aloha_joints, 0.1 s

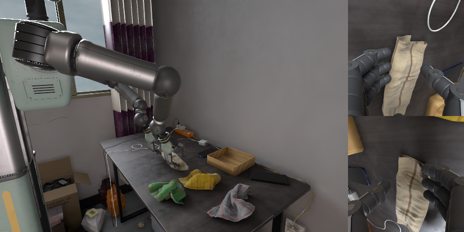R joints 74 18 -117 89 -41 -41 -34, 575 -45 795, 50 6 -86, -86 -9 -50, 47, tips 0 -33 145, 23 32 147, 0 32 147, -23 35 146. L joints 69 32 -110 97 -44 -49 -31, 555 146 795, 50 5 -86, 86 9 50, 44, tips 0 32 145, 23 -31 147, 0 -30 147, -23 -30 147. Torso joints 812. Base. Camera 146 -873 1255, 43 87 -23, 89 -45 -4
[1.202, 0.559, -1.916, 1.702, -0.773, -0.857, -0.538, 0.35, 0.000, 0.032, 0.145, 0.023, -0.031, 0.147, 0.000, -0.030, 0.147, -0.023, -0.030, 0.147, 1.294, 0.309, -2.034, 1.553, -0.717, -0.719, -0.591, 0.37, 0.000, -0.033, 0.145, 0.023, 0.032, 0.147, 0.000, 0.032, 0.147, -0.023, 0.035, 0.146, 0.812, 0.000, 0.000, 0.000]

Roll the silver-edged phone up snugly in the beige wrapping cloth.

[1.218, 0.581, -1.881, 1.766, -0.864, -0.874, -0.476, 0.47, 0.000, 0.040, 0.145, 0.023, -0.037, 0.147, 0.000, -0.037, 0.147, -0.023, -0.038, 0.147, 1.322, 0.330, -2.009, 1.624, -0.788, -0.736, -0.537, 0.47, 0.000, -0.039, 0.145, 0.023, 0.038, 0.147, 0.000, 0.038, 0.147, -0.023, 0.040, 0.146, 0.812, 0.000, 0.000, 0.000]
